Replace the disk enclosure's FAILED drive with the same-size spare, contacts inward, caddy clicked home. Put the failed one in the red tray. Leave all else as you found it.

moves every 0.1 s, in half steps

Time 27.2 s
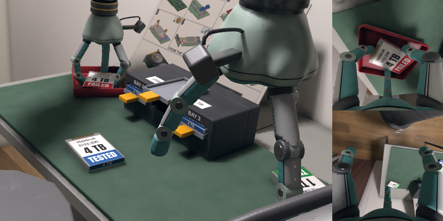C525 R523556349500600500470500595142t500418647i571541647m429541647e547517286 L472602510500600499585500448074t500546646i536478646m459476647e436518454

Lt500502500i502499500m498499500
Lt500503500i503499500m497499500
L498492496t500503500i503499500
L498480496m498499500
L498466495i504498500m501500500
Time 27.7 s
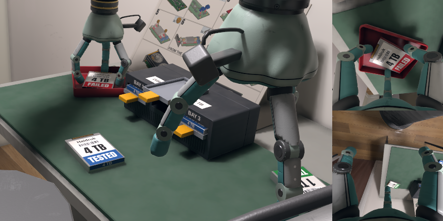C525 R523556349500600500470500595142t500418647i571541647m429541647e547517286 L472601510500600499585500448081t500549646i539477646m456475647e436518454

L498440495502498499500m501500500
L497418493502496499500
L499398487500492500500
L500392474500488500500
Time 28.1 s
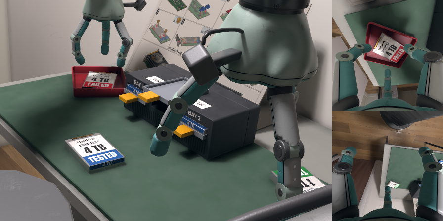C525 R523556349500600500470500595142t500418647i571541647m429541647e547517286 L472590510500600500586500450083t500549646i542475646m457475647e434511452

L501406447501484502500
L502430416501480502500
L502462390498478501500
L503484377498476501500
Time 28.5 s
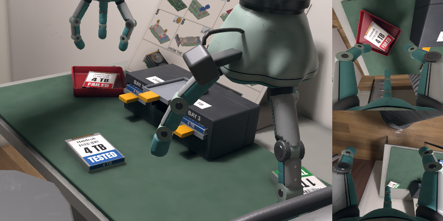C525 R523556349500600500470500595142t500418647i571541647m429541647e547517286 L472576496500600500592500461083t500549646i542475646m457475647e427497446

L503498372498474501500
L505500371500474500500
L507502372500472500500
L507502370499472498500
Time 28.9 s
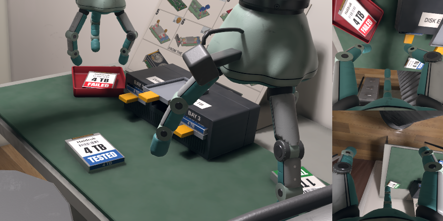C525 R523556349500600500470500595142t500418647i571541647m429541647e547517286 L474577474500600501597500476083t500549646i542475646m457475647e420488440

L507502370497472499500
L505500371497474499500
L506504373500474500500
L506510373500474500500e507478482
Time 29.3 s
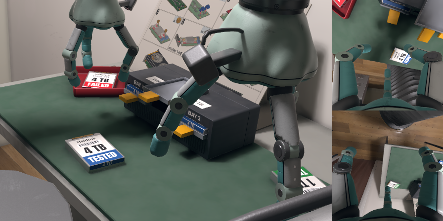C525 R523556349500600500470500595142t500418647i571541647m429541647e547517286 L475578454500600500599500490083t500549646i542475646m457475647e418480434

L505530382500476500500e513498501
L504552395497480499500
L503574422497482499500
L503584446499486498500
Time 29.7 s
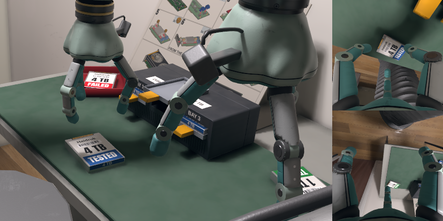C525 R523556349500600500470500595142t500418647i571541647m429541647e547517286 L476588435500600500600500504083t500549646i542475646m457475647e422480434

L500570470500490500500
L499548483
L498522495
L498510496
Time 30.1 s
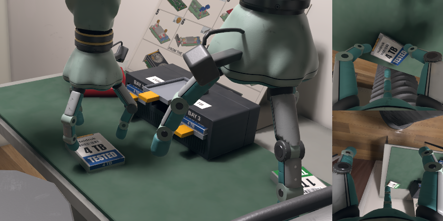C525 R523556349500600500470500595142t500418647i571541647m429541647e547517286 L476596432500600500600500507083t500549646i542475646m457475647e430484437

L497502499
hold
L499498498
hold
hold
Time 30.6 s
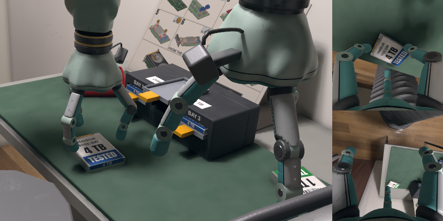C525 R523556349500600500470500595142t500418647i571541647m429541647e547517286 L476597432500600500600500507083t500549646i542475646m457475647e430484438

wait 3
L497498499
L498498501
hold
hold
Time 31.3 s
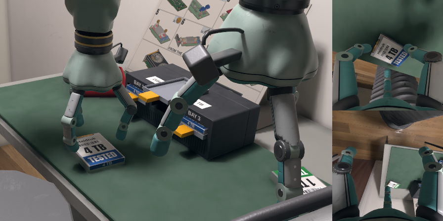C525 R523556349500600500470500595142t500418647i571541647m429541647e547517286 L476597433500600500600500507083t500549646i542475646m457475647e430484438

hold
L499510498t500503500i503498500m497499500
L500522500
L500530500m498499500
L500528500
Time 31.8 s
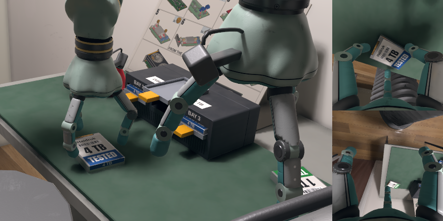C525 R523556349500600500470500595142t500418647i571541647m429541647e547517286 L476600433500600500600500507088t500552646i545474646m455474647e432486439

L499518498
hold
hold
hold
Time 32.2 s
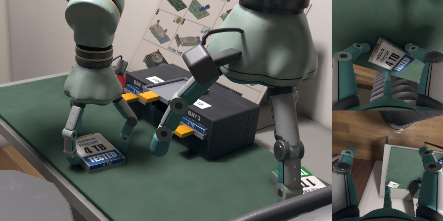C525 R523556349500600500470500595142t500418647i571541647m429541647e547517286 L476603433500600500600500507088t500552646i545474646m455474647e434488440

hold
L499498498t500496500i496502500m503502499
Lt500495500i495503500m504502499
L499500498t500495500m504502500
Lt500495500i496503500m504502500
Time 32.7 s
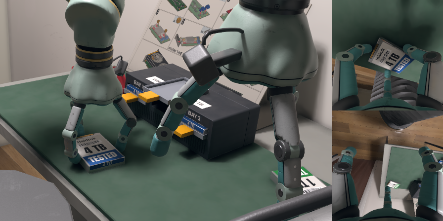C525 R523556349500600500470500595142t500418647i571541647m429541647e547517286 L476603433500600500600500507079t500547647i541476646m458476646e434488441

L499498498t500495500i496503500m504503500
Lt500500501i496503500m500500501
Lt500501500i496502500
Lt500493499i493504499m508505499
Lt500486497i485508496m517510496
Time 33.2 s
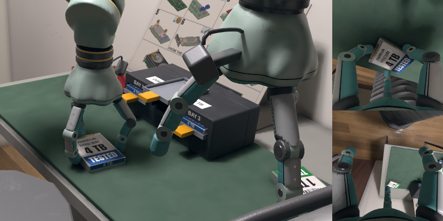C525 R523556349500600500470500595142t500418647i571541647m429541647e547517286 L476603433500600500600500507076t500547647i538478646m458476647e434488441

Lt500481496i479512494m523514494
hold
L498494496
L497486497
L497472497
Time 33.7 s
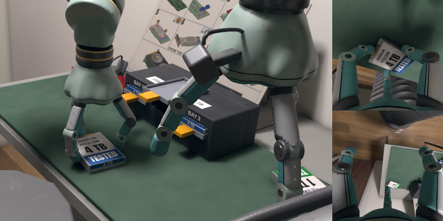C525 R523556349500600500470500595142t500418647i571541647m429541647e547517286 L476602433500600500600500507071t500544646i536480646m461477646e434488440

L497446499499506498500
L499420498499516498500
L506396504500536496500
L516386511500554496500
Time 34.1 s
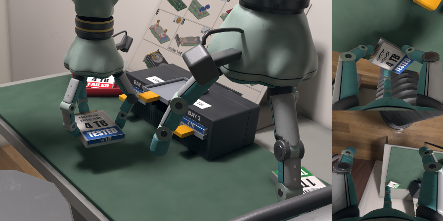C525 R523556349500600500470500595142t500418647i571541647m429541647e547517286 L477589434502600500600498494071t500544646i536480646m461477646e426482436

L539394529500572496500
L561412545498584496500
L581436561497592497500
L591452569496596495500
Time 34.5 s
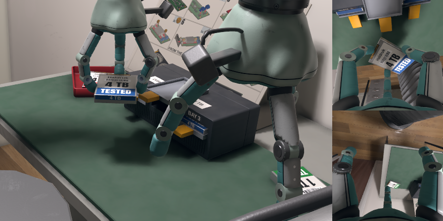C525 R523556349500600500470500595142t500418647i571541647m429541647e547517286 L488574442503600497585496447071t500544646i536480646m461477646e423482436

L595460572496596495500
L595464572496594495500
L591466569496588495500
L588476566496580495500
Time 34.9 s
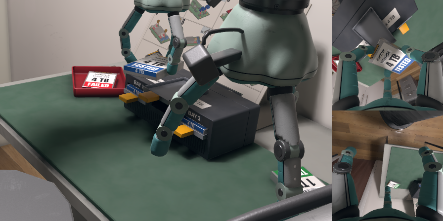C525 R523556349500600500470500595142t500418647i571541647m429541647e547517286 L503570454502600493550492414071t500544646i536480646m461477646e436487440

L574504555498564496500
L555532541499548498500
L531542521499530498500
L513534510
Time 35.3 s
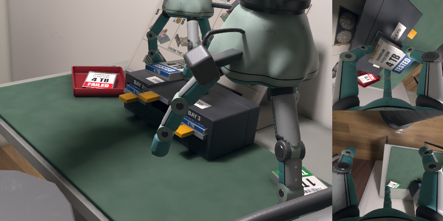C525 R523556349500600500470500595142t500418647i571541647m429541647e547517286 L514574462501599490518490402071t500544646i536480646m461477646e450494442

L500518500501506497500
L497508499
L498500496
hold
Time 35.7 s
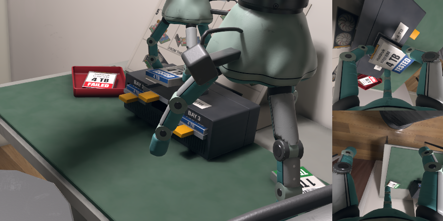C525 R523556349500600500470500595142t500418647i571541647m429541647e547517286 L514576462501600490517490402071t500544646i536480646m461477646e451496442

hold
hold
hold
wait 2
L501486493
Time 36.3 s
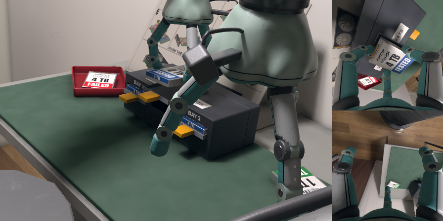C525 R523556349500600500470500595142t500418647i571541647m429541647e547517286 L514576462501600490517490402071t500544646i536480646m461477646e451496442

L509480490
L528482475
L549492461501500502500
L564502448
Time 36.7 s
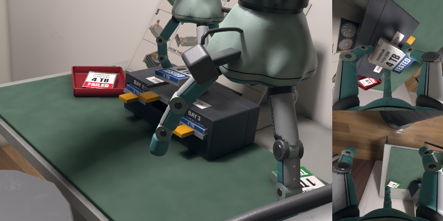C525 R523556349500600500470500595142t500418647i571541647m429541647e547517286 L520575458501600491517491402071t500544646i535480646m461477646e454495441

L570508445
L555508456501500502500e557520486
L535504471e537522495
L515500485
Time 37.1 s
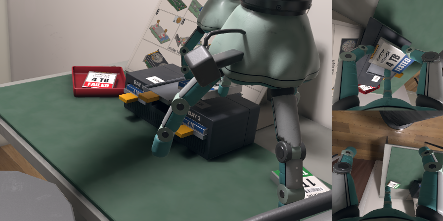C525 R523556349500600500470500595142t500418647i571541647m429541647e547517286 L530577452500600491517491402071t500544646i536480646m461477646e464496438

L505496491m521515494
hold
hold
hold
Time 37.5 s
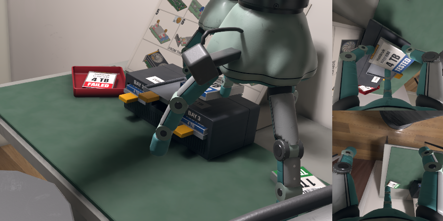C525 R523556349500600500470500595142t500418647i571541647m429541647e546517286 L530577451500600491517491402071t500544646i535480646m460477646e465497437

hold
hold
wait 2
L489494509
L476492524
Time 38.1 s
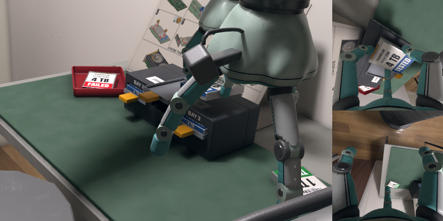C525 R523556349500600500470500595142t500418647i571541647m429541647e546517286 L530576451500600491517491402071t500544646i535480646m460477646e464497438

L452490554500502500500
L433488575
L416488593500504500500
L414486599500504500500
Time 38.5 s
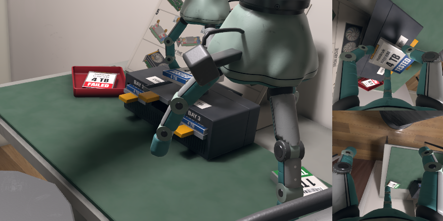C525 R523556349500600500470500595142t500418647i571541647m429541647e546517286 L522575461500600491516491402071t500544646i535480646m460477646e457498442

L417488595500504500500
L428490584500504500500
L449500557
L470508531
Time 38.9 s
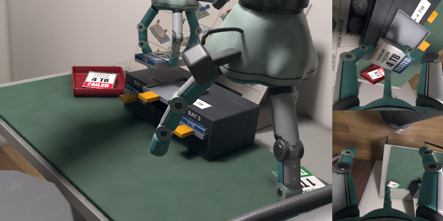C525 R523556349500600500470500595142t500418647i571541647m429541647e547517286 L507574479500599490513490401071t500544646i535480646m460477646e449501446

L485510511
L493506503
hold
hold
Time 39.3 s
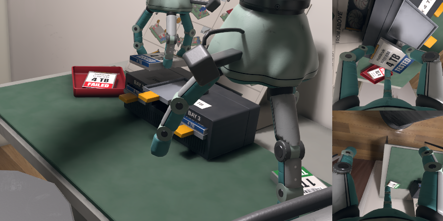C525 R523556349500600500470500595142t500418647i571541647m429541647e547517286 L506577481500600490513490401071t500544646i535480646m460477646e449503446

hold
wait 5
L496504495500496500500
L496512495501492502500
L494516496
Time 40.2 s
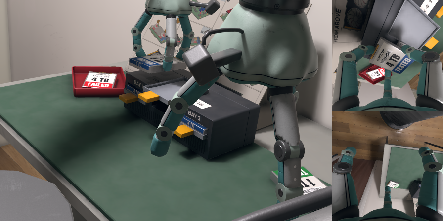C525 R523556349500600500470500595142t500418647i571541647m429541647e547517286 L506578481500600490516491402071t500544646i535480646m460477646e449503447

L497514497
L497508497500498500500
L498504496
L498500501
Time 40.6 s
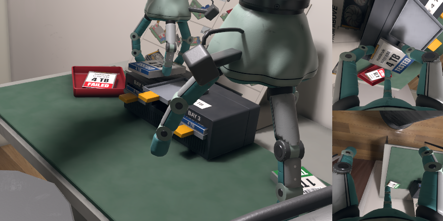C525 R523556349500600500470500595142t500418647i571541647m429541647e547517286 L505581481499600490517491402071t500544646i535480646m460477646e449504447

L500498504m521513495
L500496504502500499500
L500498500506500499500
L498498495513500501500
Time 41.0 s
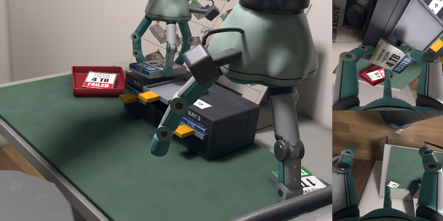C525 R523556349500600500470500595142t500418647i571541647m429541647e547517286 L506581482500600492517492402071t500544646i535480646m460477646e449505447

L496500491518500501500
L498498490513500501500
hold
hold
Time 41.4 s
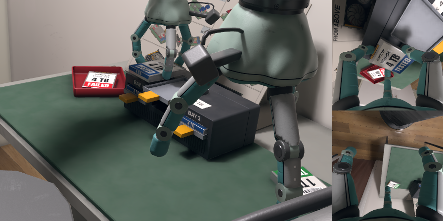C525 R523556349500600500470500595142t500418647i571541647m429541647e547517286 L506582482499600499517499401071t500544646i535480646m460477646e447502446

hold
L493496494
L489494490
L483494486
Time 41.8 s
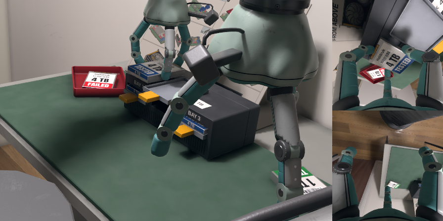C525 R523556349500600500470500595142t500418647i571541647m429541647e547517286 L505582481499600499517499401071t500544646i535480646m460477646e447502447

L482494484
L483494486
L485496487501500502500
L491494489
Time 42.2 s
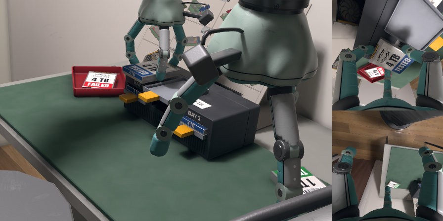C525 R523556349500600500470500595142t500418647i571541647m429541647e547517286 L502582479499600499517500401071t500544646i535480646m460477646e443501447

L494496492
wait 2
Lt500487498i486509497m516510497
Lt500496499i495503499m506504499
L498494496t500501500i501500500m499500500
Lt500502500i501499500m498499500
